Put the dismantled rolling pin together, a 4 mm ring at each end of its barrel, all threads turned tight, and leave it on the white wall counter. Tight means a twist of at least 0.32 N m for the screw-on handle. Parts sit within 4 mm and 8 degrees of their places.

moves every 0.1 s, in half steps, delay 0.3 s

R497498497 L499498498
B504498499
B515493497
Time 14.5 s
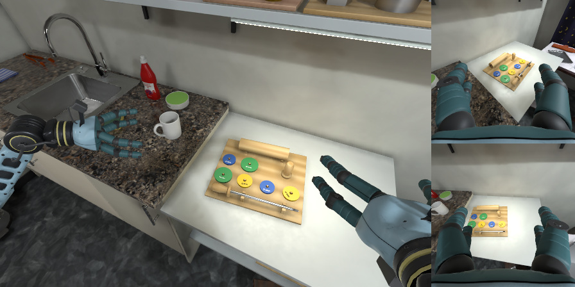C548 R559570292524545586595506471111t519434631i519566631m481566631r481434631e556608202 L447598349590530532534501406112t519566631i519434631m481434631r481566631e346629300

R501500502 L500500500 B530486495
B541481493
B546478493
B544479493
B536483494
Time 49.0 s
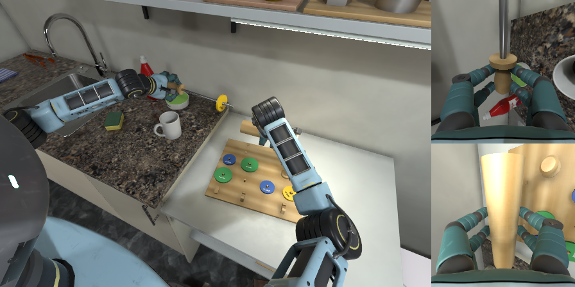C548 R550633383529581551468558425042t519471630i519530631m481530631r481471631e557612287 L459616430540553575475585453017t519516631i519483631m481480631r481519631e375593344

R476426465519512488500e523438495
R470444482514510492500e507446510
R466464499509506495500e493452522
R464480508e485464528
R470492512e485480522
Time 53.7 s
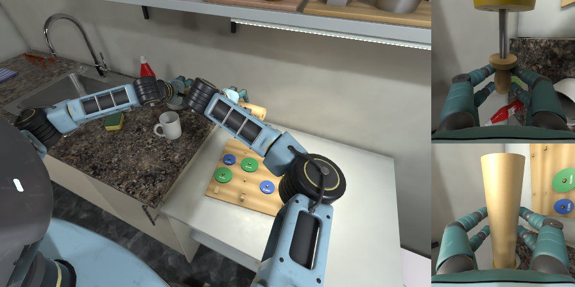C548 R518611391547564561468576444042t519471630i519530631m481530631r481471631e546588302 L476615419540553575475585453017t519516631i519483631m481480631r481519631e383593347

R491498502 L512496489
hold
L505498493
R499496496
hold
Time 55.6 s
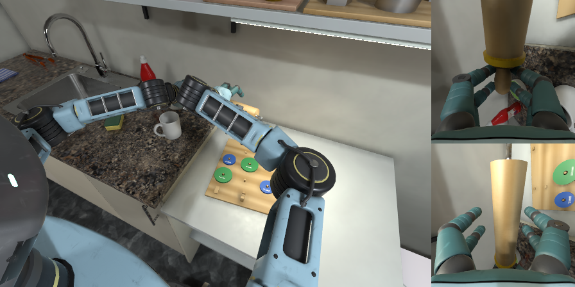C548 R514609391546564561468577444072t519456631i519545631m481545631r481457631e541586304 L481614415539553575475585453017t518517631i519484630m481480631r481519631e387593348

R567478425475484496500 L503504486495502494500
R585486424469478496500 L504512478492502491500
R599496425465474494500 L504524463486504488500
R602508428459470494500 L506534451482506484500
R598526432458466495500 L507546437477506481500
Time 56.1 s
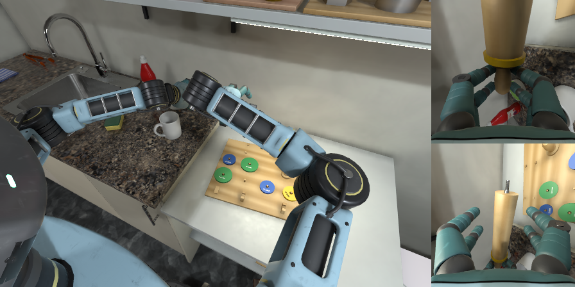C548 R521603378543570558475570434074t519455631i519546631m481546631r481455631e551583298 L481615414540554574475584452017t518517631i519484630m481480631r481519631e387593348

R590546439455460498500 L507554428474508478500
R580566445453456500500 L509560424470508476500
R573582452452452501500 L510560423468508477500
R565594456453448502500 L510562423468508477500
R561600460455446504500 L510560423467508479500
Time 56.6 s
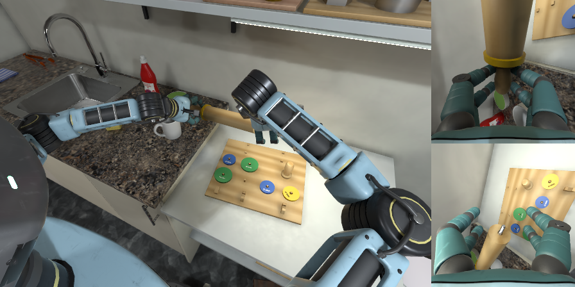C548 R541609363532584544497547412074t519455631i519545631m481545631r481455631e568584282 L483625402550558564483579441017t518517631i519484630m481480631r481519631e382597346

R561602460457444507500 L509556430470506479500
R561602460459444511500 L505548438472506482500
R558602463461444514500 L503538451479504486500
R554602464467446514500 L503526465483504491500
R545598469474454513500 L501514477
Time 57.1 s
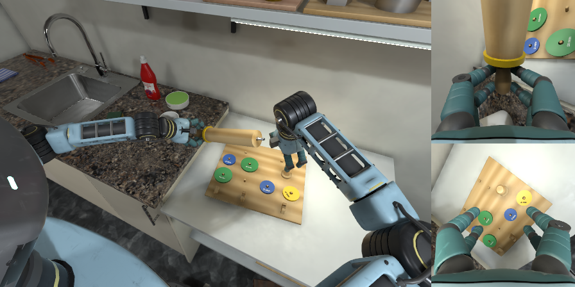C548 R556630354516596522534515407074t519455631i519545631m481545631r481455631e574590272 L486639386562562547490566426017t518517631i519484630m481480631r481519631e377604343

R536592475480464511500
R522576482487476507500 L499500493
R512562489493486504500 L499496496497500497500
R503542494
R500526497 L497496497
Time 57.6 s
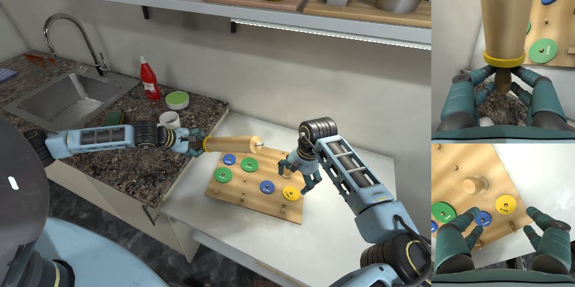C548 R566652347501600502564501423074t519455631i519545631m481545631r481455631e575596269 L487644380566563540491560420017t518517631i519484630m481480631r481519631e375607341

R497512497
hold
hold
R499498499
hold
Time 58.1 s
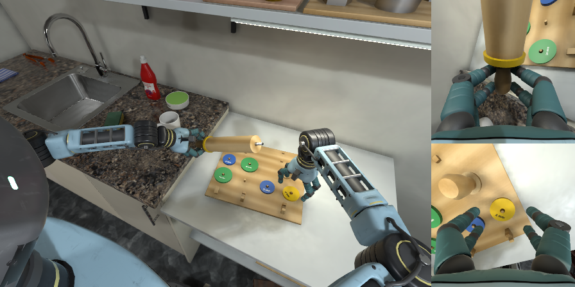C548 R567660346500600500567500426074t519455631i519545631m481545631r481455631e574600269 L487644380566563540492559420017t518517631i519484630m481480631r481519631e375607341

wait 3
R496498498 L496496498
hold
Lt500470484i501542469m501547464r501455467
hold
hold
R499506499t500505500i500495500m500495500r500505500
R497514497
R497530497t500505500m500495500r500505500
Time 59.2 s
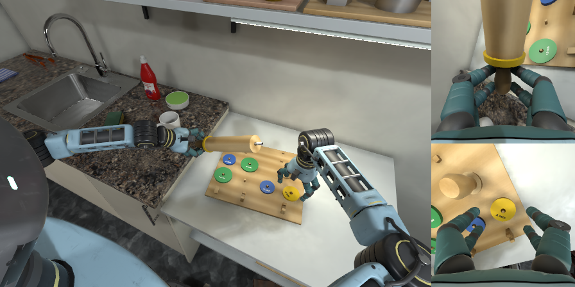C548 R567661346500600500567500426074t519455631i519545631m481545631r481455631e574600269 L486644380566563540492559420017t518516631i519484631m481480631r481519631e375607341

R497542497t500505500i500495500m500495500r500505500
R497546497t500504500i500495500m500495500r500505500
R497540497t500506500i500491500m500491500r500509500
R497528497t500501500i500498500m500498500r500502500
R497518497
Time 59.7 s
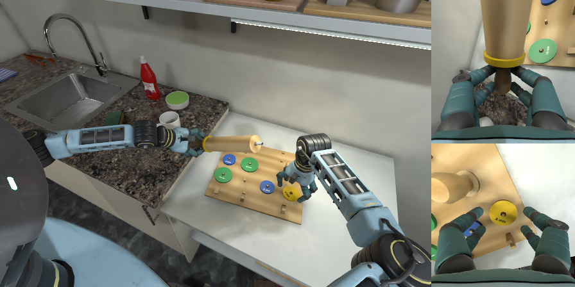C548 R567666346500600500567500426062t519461631i519540631m481539631r481461631e574601270 L486644380566563540492559420017t518516631i519484631m481480631r481519631e375607341

Rt500499500
R499502499i500501500
hold
hold
R499502499500500500500t500505500i500495500m500495500r500505500
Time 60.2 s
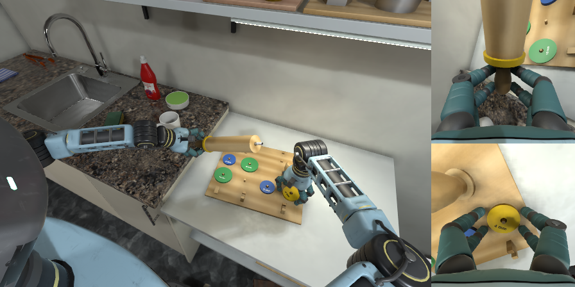C548 R567671346500600500567500426056t519464631i519536631m481536631r481464631e573604270 L486644380566563540492559420017t518516631i519484631m481480631r481519631e375607341

hold
Rt500505500
Rt500505500i500495500m500495500r500505500
Rt500505500i500495500m500495500r500505500
Rt500505500i500495500m500495500r500505500
Rt500505500i500495500m500495500r500505500
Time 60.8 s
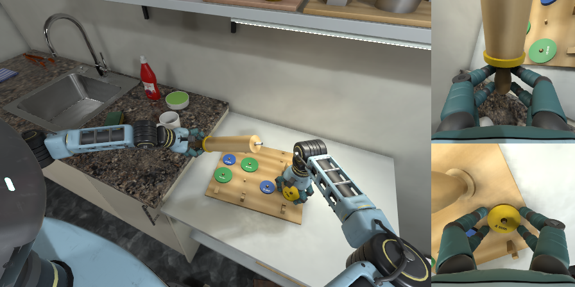C548 R567671346500600500567500426049t519468631i519533631m481533631r481467631e573604271 L486644380566563540492559420017t518516631i519484631m481480631r481519631e375607341

Rt500499500i500498500m500499500r500505500
Rt500499500i500500499r500505500
Rt500503499i500495499m500495499r500504499
Rt500508498i500489498m500489498r500509498
Ri500488498m500488498r500510498
Rr500510498
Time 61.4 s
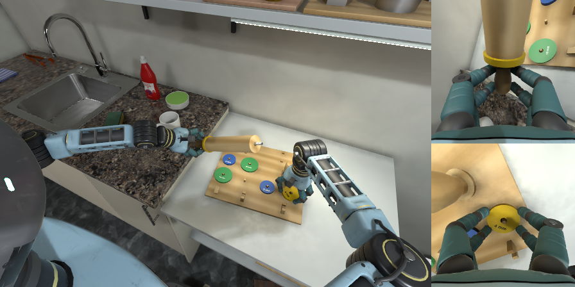C548 R566671346500600500567500426045t519470631i519531631m481531631r481471631e573604271 L486644380566563540492559420017t518516631i519484631m481480631r481519631e375607341

Rt500506499r500510498
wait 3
Rt500505499i500491498m500491498r500508498
R499500496
R499496496r500508499
R499490499
R499482499
R497470497501498501500
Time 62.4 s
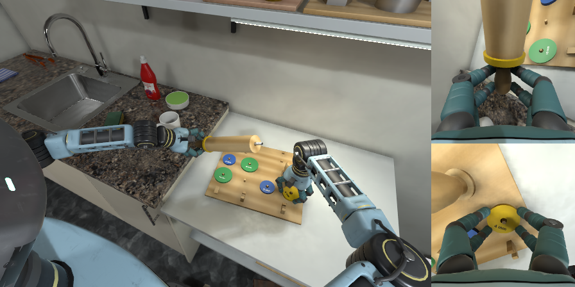C548 R567671346500600500567500426041t519472630i519530631m481529631r481472631e573604271 L486644380566563540492559420017t518516631i519484631m481480631r481519631e375607341

R496460496503496503500
R493444495505492506500
R492430494509486510500
R485414492516478518500
R478402488525470524500
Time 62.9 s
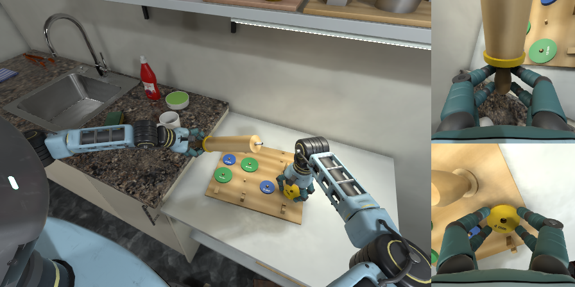C548 R566667346499600501568501426041t519472630i519530631m481529631r481472631e574602270 L486644380566563540492559420017t518516631i519484631m481480631r481519631e375607341

R469392485531464528500
R465386480537460531500
R461384479540456531500
R458384479545456532500
R456386478548456529500
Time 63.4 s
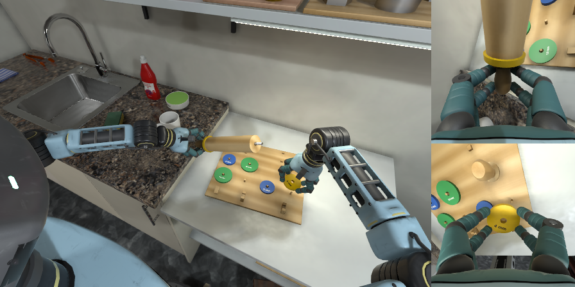C548 R563649345485598513578520440041t519472630i519530631m481529631r481472631e578597261 L486644380566563540492559420017t518516631i519484631m481480631r481519631e375607341

R456386478551458529500
R456388478554460526500
R454390480556462525500
R454404485552468520500
R454422491546474517500
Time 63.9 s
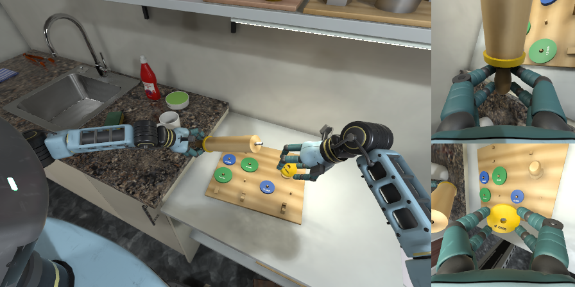C548 R553624341457583535583551480041t519472630i519530631m481529631r481472631e581593247 L486644380566563540492559420017t518516631i519484631m481480631r481519631e375607341

R453450502535480514500
R454472509526486511500
R460494515
R468506516508496503500
R477512513
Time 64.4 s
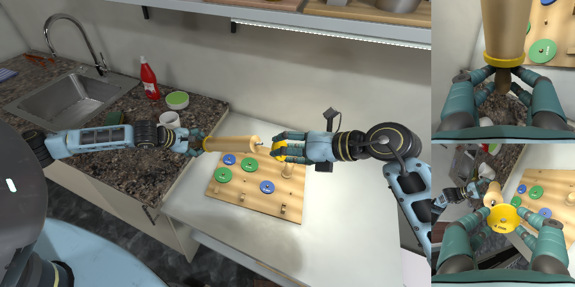C548 R543604339437560549576563520041t519472630i519530631m481529631r481472631e582591238 L486644380566563540492559420017t518516631i519484631m481480631r481519631e375607341

R484510506
R490504504
R494500500
hold
hold
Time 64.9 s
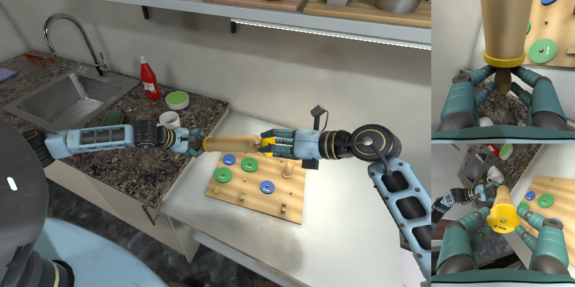C548 R537605343434555551573563527041t519472630i519530631m481529631r481472631e582593240 L486644380566563540492559420017t518516631i519484631m481480631r481519631e375607341

hold
R497500500
R494500503
R491500505
R493500507
R490502507
R490504507
R488506505
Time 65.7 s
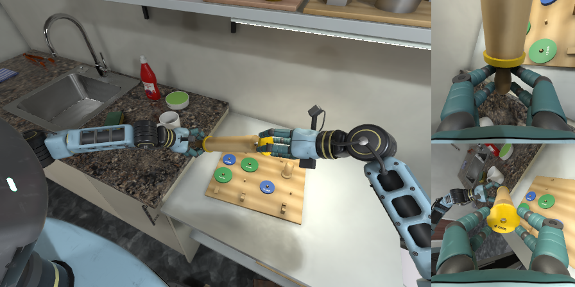C548 R536605344434555551573563527041t519472630i519530631m481529631r481472631e582593242 L486644380566563540492559420017t518516631i519484631m481480631r481519631e375607341

R490506504e501498507
R489506502t499505500i501492499m501492499r501509498
R490506504
R490506504
R490506504
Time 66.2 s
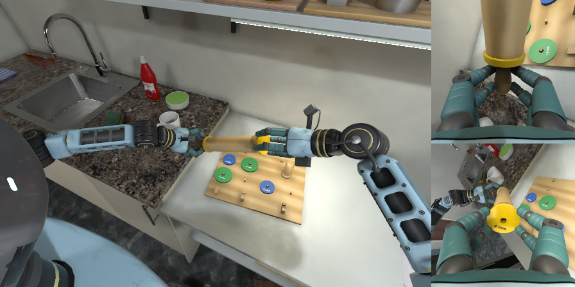C548 R534606345434555551573563527041t519472630i519530631m481529631r481472631e581594244 L486644380566563540492559420017t518516631i519484631m481480631r481519631e375607341

R489506502
R487504504
R490504504
R491504502
Lt500470483i500542470m500547465
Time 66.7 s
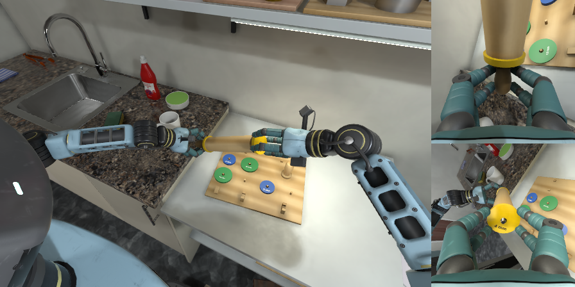C548 R533608347434555551573563527042t518472631i519530631m481530631r481472631e581594245 L486644380566563540492559420017t518516631i519484631m481480631r481519631e375608341

R496500498
hold
hold
Rt500502499i500496499m500496499r500504499
R500496497t500499500i500501500m500499500r500499500
Rt500498500i500502500m500502500r500498500
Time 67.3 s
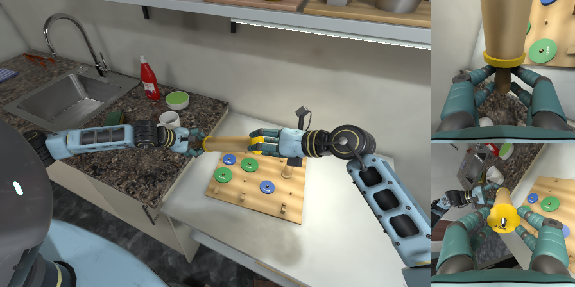C548 R531609348434555551573563527042t518472631i519530631m481530631r481472631e581595246 L486644380566563540492559420017t518516631i519484631m481480631r481519631e375608341

R503494494t500496500i500504500m500504500r500496500
R507492490t500492500i500507500m500508500r500492500
R515486484i500507500m500508500
R529484476497500497500t500496500i500503500m500504500r500495500
R542484469495500491500
R555494474488500484500m500499500
R560506485484500477500
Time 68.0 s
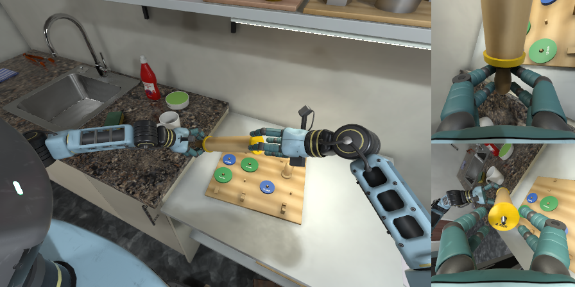C548 R533608347434555551573563527055t519464631i519536631m481536631r481465631e581594245 L486644380566563540492559420017t518516631i519484631m481480631r481519631e375608341

R562528505476500468500
R561548525469500461500
R558566548465500453500
R553578563462500448500
R549582571461500446500
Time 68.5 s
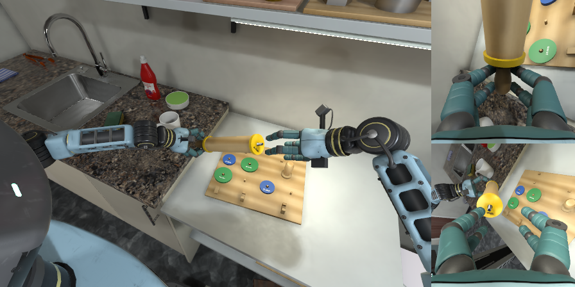C548 R545608343441567545580556521057t519463631i519537631m481537631r481464631e582592244 L486644380566563540492559420017t518516631i519484631m481480631r481519631e375608341

R548584573460500445500
R545584567462500448500
R541586563465500450500
R533584551472500458500
R525578539480500467500
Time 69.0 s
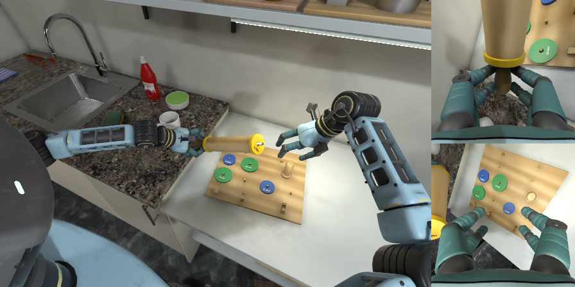C548 R558625355470593522595529510057t519463631i519537631m481537631r481464631e576592269 L486644380566563540492559420017t518516631i519484631m481480631r481519631e375608341

R516568523487500477500
R509556513494500484500
R504540504
R500526500
hold
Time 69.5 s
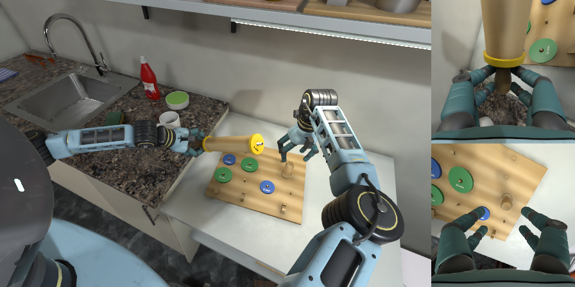C548 R566643366497600501600503507057t519463631i519537631m481537631r481464631e563593288 L486644380566563540492559420017t518516631i519484631m481480631r481519631e375608341

R497506497
hold
hold
hold
R497504497t500506500i500494500m500494500r500506500
